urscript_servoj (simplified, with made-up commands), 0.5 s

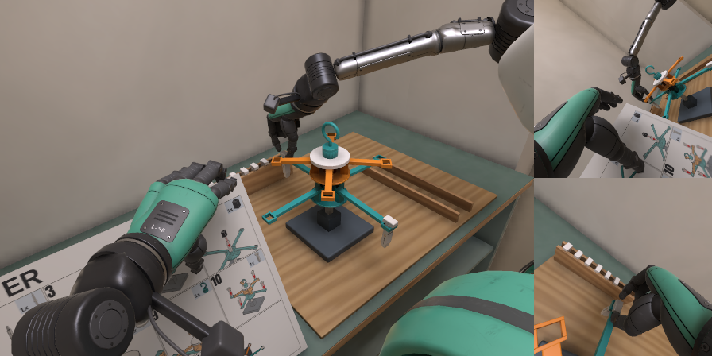R joints 123 21 -115 83 78 -58 68, 640 -37 157, 3 0 -100, 100 2 3, 16, tips 15 24 124, 16 66 126, 6 45 64, -10 41 56, -22 42 51. L joints 1 45 42 135 105 -68 -38, 406 250 266, 54 -39 -74, -34 70 -62, 96, tips 15 12 123, 21 -106 124, 4 -106 125, -13 -107 122, -28 -104 102. Torso joints 209. Base. Camera 75 360 565, 70 -43 -57, -57 -82 -9
right: servoj([2.1552, 0.3686, -2.0119, 1.4530, 1.3676, -1.0144, 1.1809])
right: rq_move(213)
right: set_thumb([0.015, 0.024, 0.124])
right: set_index([0.016, 0.066, 0.126])
right: set_middle([0.006, 0.045, 0.064])
right: set_ring([-0.010, 0.041, 0.056])
right: set_little([-0.022, 0.042, 0.051])
left: servoj([0.0169, 0.7924, 0.7327, 2.3645, 1.8377, -1.1850, -0.6618])
left: rq_move(0)
left: set_thumb([0.015, 0.012, 0.123])
left: set_index([0.021, -0.106, 0.124])
left: set_middle([0.004, -0.106, 0.125])
left: set_ring([-0.013, -0.107, 0.122])
left: set_little([-0.028, -0.104, 0.102])
set_torso([0.209])
set_base([0.000, 0.000, 0.0000])

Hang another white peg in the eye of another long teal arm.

right: servoj([2.1685, 0.3704, -1.9964, 1.4461, 1.3859, -1.0325, 1.1604])
right: rq_move(204)
right: set_thumb([0.015, 0.021, 0.124])
right: set_index([0.015, 0.071, 0.126])
right: set_middle([0.006, 0.042, 0.072])
right: set_ring([-0.010, 0.041, 0.065])
right: set_little([-0.021, 0.039, 0.058])
left: servoj([0.0165, 0.7918, 0.7337, 2.3651, 1.8380, -1.1855, -0.6618])
